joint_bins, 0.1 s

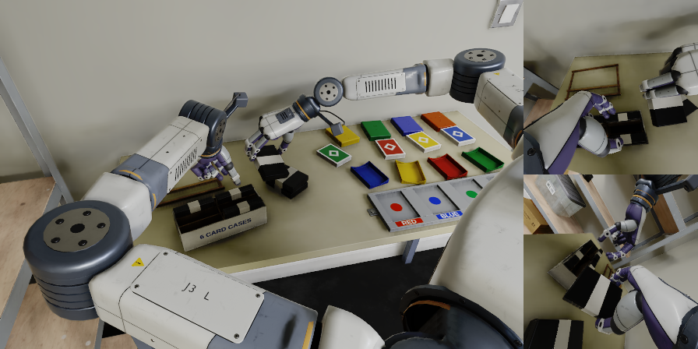R joints 92 45 -100 90 115 -30 -50, 641 -103 136, 36 17 -92, 21 94 25, 68, tips 16 5 124, 24 89 125, 7 89 125, -10 43 56, -22 42 51. L joints 98 30 -99 89 84 -61 72, 613 38 153, -24 -33 -92, -97 -1 25, 46, tips 15 -16 124, 24 -77 125, 6 -77 125, -10 -40 66, -21 -39 59. Torso joints 684. Base. Camera 69 378 671, 60 -49 -63, -65 -76 -3

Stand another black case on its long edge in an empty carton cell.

132 129 121 133 117 140 142 142 128 128 128 128 128 128 128 128 128 128 128 128 128 128 128 128 128 130 125 131 127 129 122 128 128 128 128 128 128 128 128 128 128 128 128 128 128 128 128 128 128 128
